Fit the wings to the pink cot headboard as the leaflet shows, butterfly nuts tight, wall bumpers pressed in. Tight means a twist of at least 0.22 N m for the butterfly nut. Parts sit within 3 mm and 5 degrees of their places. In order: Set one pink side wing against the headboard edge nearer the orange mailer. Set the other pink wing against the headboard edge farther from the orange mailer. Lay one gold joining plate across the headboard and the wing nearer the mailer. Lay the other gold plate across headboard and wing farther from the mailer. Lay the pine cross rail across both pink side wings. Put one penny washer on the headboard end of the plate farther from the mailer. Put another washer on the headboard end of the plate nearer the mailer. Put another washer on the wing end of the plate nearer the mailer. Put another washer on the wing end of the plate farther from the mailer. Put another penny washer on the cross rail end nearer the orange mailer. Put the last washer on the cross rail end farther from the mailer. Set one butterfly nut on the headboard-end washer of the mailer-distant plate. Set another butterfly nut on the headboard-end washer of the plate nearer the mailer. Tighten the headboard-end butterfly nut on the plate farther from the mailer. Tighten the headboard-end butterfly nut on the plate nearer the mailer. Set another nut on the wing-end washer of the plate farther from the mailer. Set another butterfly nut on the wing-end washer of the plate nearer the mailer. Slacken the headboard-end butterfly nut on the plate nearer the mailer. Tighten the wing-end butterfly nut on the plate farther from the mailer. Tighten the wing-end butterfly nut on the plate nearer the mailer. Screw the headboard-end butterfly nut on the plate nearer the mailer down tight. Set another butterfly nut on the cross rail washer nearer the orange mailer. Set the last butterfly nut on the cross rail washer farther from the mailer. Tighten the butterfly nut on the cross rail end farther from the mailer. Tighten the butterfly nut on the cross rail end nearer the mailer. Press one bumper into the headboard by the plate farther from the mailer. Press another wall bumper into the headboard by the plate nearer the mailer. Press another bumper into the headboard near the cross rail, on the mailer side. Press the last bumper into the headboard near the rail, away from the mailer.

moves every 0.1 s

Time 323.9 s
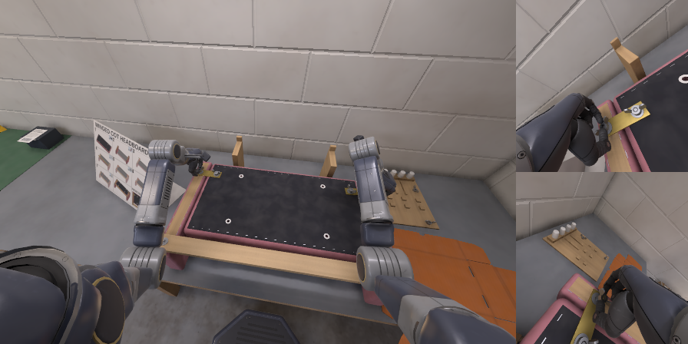C548 R605642354499600500600501492004t518533606i518559607m506545563r490543556l478542551e571615281 L442642382500600501490501401004t517467607i519442608m507455563r490457556l478458550e432623285

R500493499500499500500t499504498
R501495499500492500500
R501499499500485500500e507506490
R500501499500483500500
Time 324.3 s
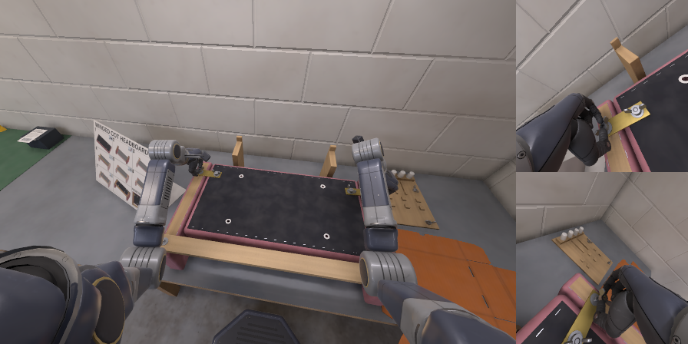C548 R605641354499600500600501507003t517533606i518559607m506545563r490543556l478542551e572616279 L442642382500600501490501401004t517467607i519442608m507455563r490457556l478458550e432623285

R500500499500482500500
R500500499500482500500
R500500499500482500500
R500500499500482500500
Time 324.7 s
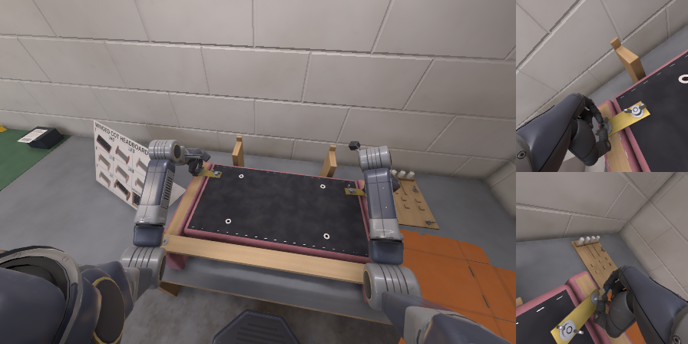C548 R605641354499600500594501535003t517533606i518559607m506545563r490543556l478542551e574620273 L442643382500600501490501401004t517467607i519442608m507455563r490457556l478458550e432623285

R501500499501482500500
R500500499501482500500
R500500499500482500500
R500501499500482500500
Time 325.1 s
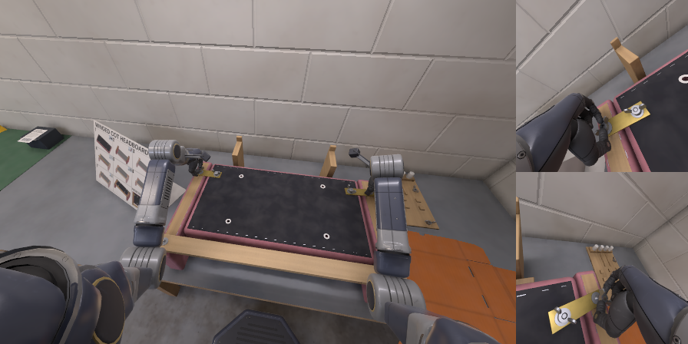C548 R605641354500600500580500560003t517533606i518559607m506545563r490543556l478542551e575623268 L442643382500600501490501401004t517467607i519442608m507455563r490457556l478458550e432623285

R500500500501482500500
R501500499500483500500
R501500499500483500500
R500500499500482500500
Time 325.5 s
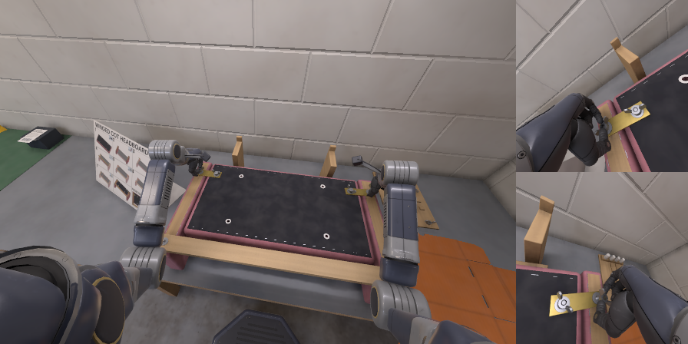C548 R605641354500600500561500579003t517533606i518559607m506545563r490543556l478542551e576624264 L442643382500600501490501401004t517467607i519442608m507455563r490457556l478458550e432623285

R500500499500482500500
R500500499501482500500
R500501499501482500500
R500500499500482500500
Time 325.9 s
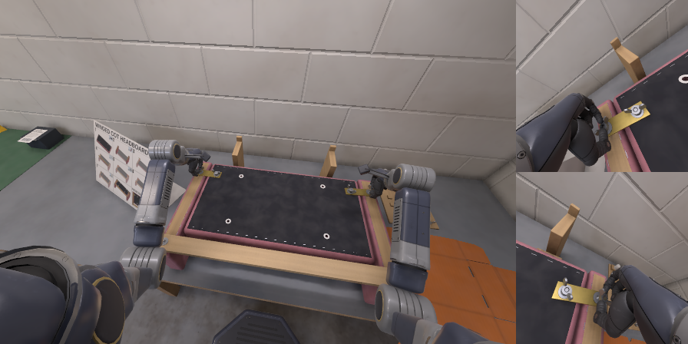C548 R605642354500600500537500593003t517533606i518559607m506545563r490543556l478542551e578624262 L442643382500600501490501401004t517467607i519442608m507455563r490457556l478458550e432623285

R500500499500483500500
R501500499500490500500
hold
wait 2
R499500499
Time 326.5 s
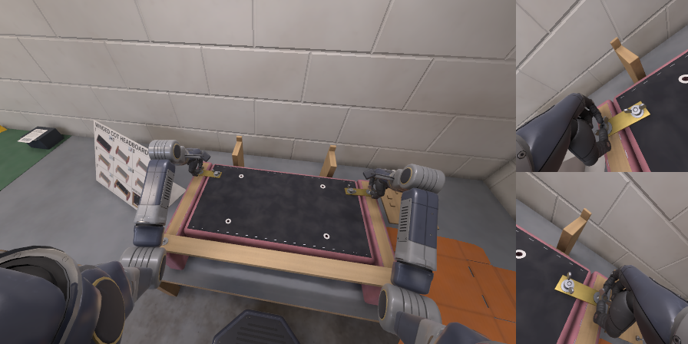C548 R605642354500600500525500597003t517533606i518559607m506545563r490543556l478542551e579624262 L442643382500600501490501401004t517467607i519442608m507455563r490457556l478458550e432623285

R498501498
R499503498
R500503499t501504498i500496499
R500503499
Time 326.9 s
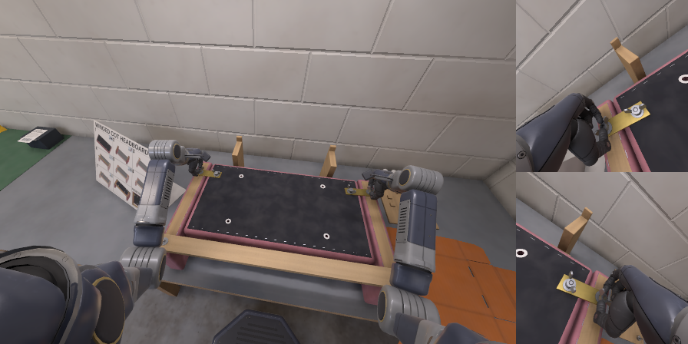C548 R605643354500600500525500597003t517533606i518559607m506545563r490543556l478542551e579624261 L442643382500600501490501401004t517467607i519442608m507455563r490457556l478458550e432623285

R500503499
R500503499
R500504499
hold
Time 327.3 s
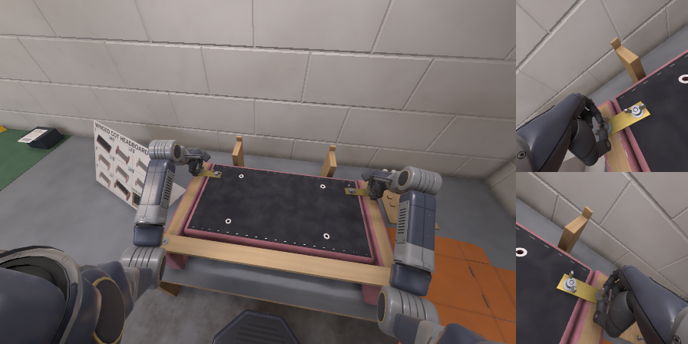C548 R605644354500600501525499597003t518533606i518559607m506545563r490543556l478542551e579624261 L442643382500600501490501401004t517467607i519442608m507455563r490457556l478458550e432623285

R500503499499503500500
R500503498499519500500
R500503498499536501500
R501503498500544501500e492499510
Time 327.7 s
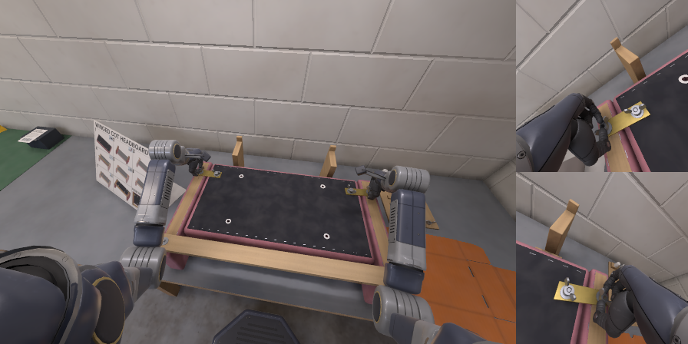C548 R604644354500600500551500586003t518533606i518559607m506545563r490543556l478542551e576625262 L443643382500600501490501401004t517467607i519442608m507455563r490457556l478458550e433623285

R502503498500546500500
R502503497499547500500
R502503497499547500500
R501503497499546500500
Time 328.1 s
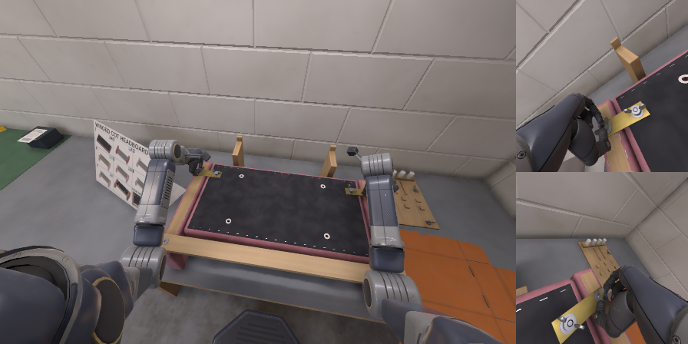C548 R605644354500600501594500533003t518533606i518558607m506545563r490543556l478542551e573621271 L443643382500600501490501401004t517467606i519441608m507455563r490457556l478458550e433623285

R501502497499543500500
R501499498499527500500
R501497498499510500500
hold
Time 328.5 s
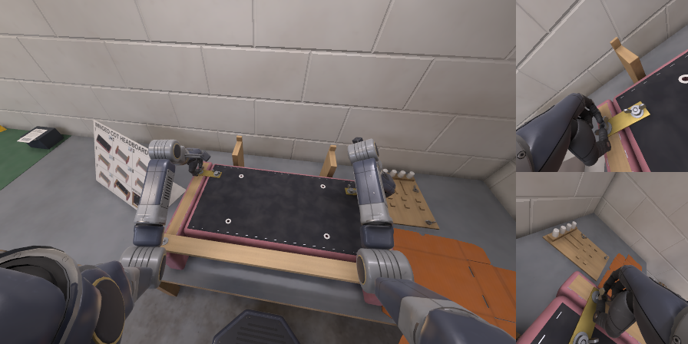C548 R605643353500600500600500493003t518533606i518559608m506545563r490543556l478542551e571615280 L442642382500600501490501401004t517467606i519441608m507455563r490457556l478458550e432623285

hold
hold
R500497499
R500496499
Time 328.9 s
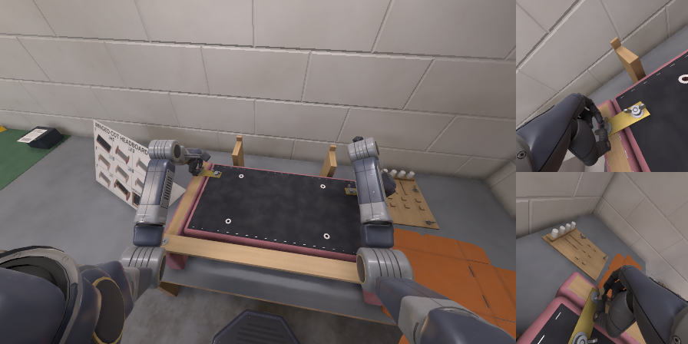C548 R605642353500600500600500492003t518534606i518559608m506545563r490543556l478542551e571615281 L442642382500600501490501401004t517467606i519441608m507455563r490457556l478458550e432623285

hold
hold
hold
R501496499
R501494499500499500500
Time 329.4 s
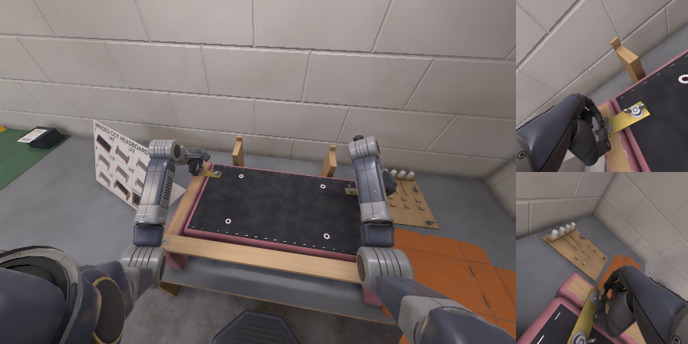C548 R605641353500600500600500493003t518534606i518559608m506545563r490543556l478542551e571615281 L442642382500600501490501401004t517467606i519441608m507455563r490457556l478458550e432623285

R500495500500492500500
R500498500500485500500
R501500499500483500500
R500501499501482500500
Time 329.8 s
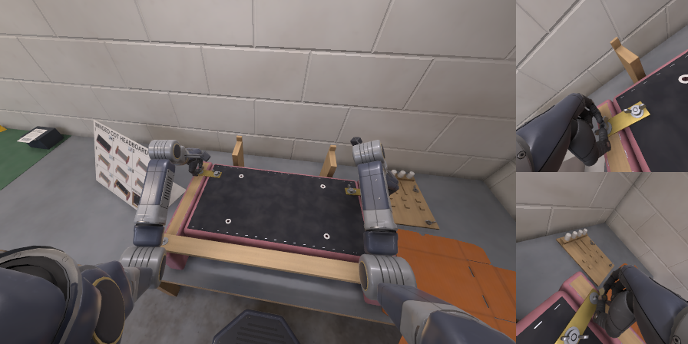C548 R605640354500600499599500515003t518534606i518559608m506545563r490543556l478542551e572617277 L442642382500600501490501401004t517467606i519441608m507455563r490457556l478458550e432623285

R500500499501482500500
R500500499500482500500
R501500500500482500500
R500500500500482500500
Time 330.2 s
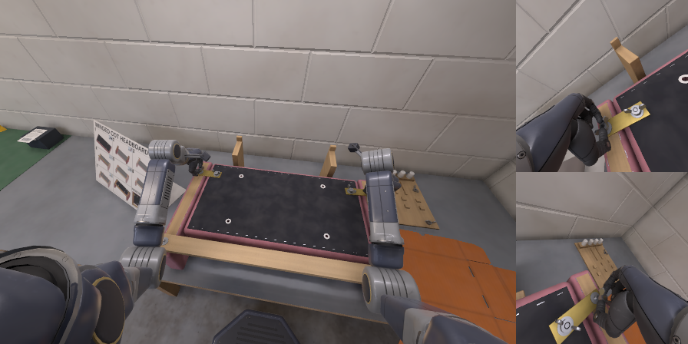C548 R605641354500600500591500542003t518534606i518559608m506545563r490543556l478542551e573621272 L442642382500600501490501401004t517467606i519441608m507455563r490457556l478458550e432623285

R500501499500483501500
R500500499501483501500e506503489
R500500500501482500500
R501500500500482500500
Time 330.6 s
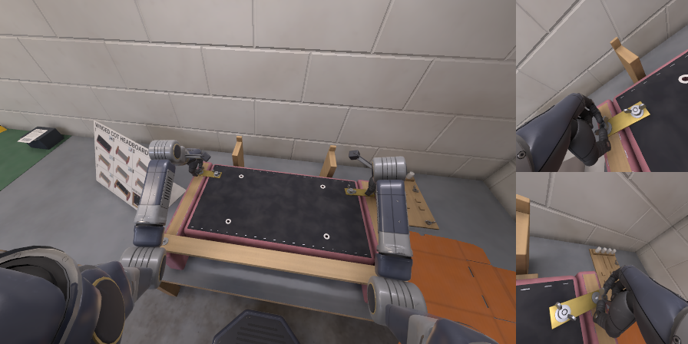C548 R605641354500600500576500565003t518534606i518559608m506545563r490543556l478542551e575623267 L442643382500600501490501401004t517467606i519441608m507455563r490457556l478458550e432623285

R501501499500482500500
R500500499501482500500i501495497
R500500499500483500500
R501500499500483500500
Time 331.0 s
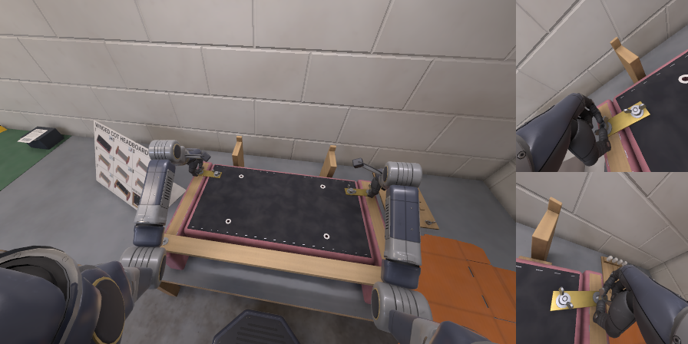C548 R605641354500600500556500583003t518533606i518559608m506545563r490543556l478542551e576624263 L442643382500600501490501401004t517467606i519441608m507455563r490457556l478458550e432623285

R500500500501482501500 Lt501496497i500504499
R500500500500482501500
R501500499500482500500
R500500499500483500500
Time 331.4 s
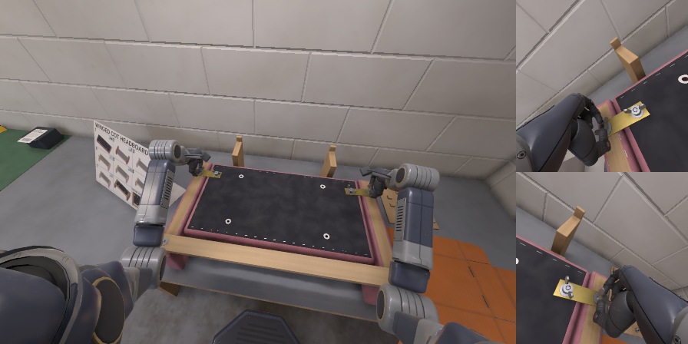C548 R605642354500600500531500595003t518533606i518559608m506545563r490543556l478542551e579624262 L442643382500600501490501401004t517467606i518441608m507455563r490457556l478458550e432623285

R500500499500490500500
hold
hold
R500501499
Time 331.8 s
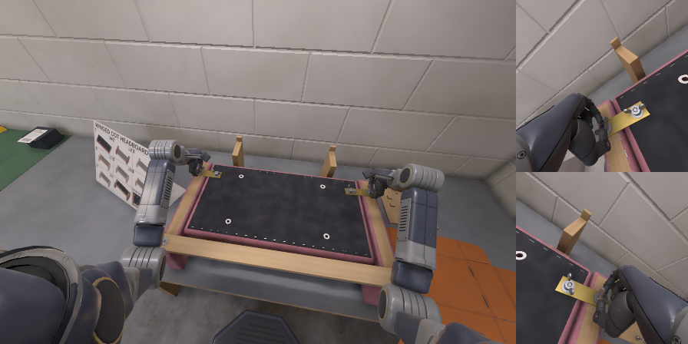C548 R605642354500600500525500597003t518533606i518559608m506545563r490543556l478542551e579624262 L442643382500600501490501401004t517467606i518441608m507455563r490457556l478458550e432623285

R499502499
R499503499
R499503499
R500503499
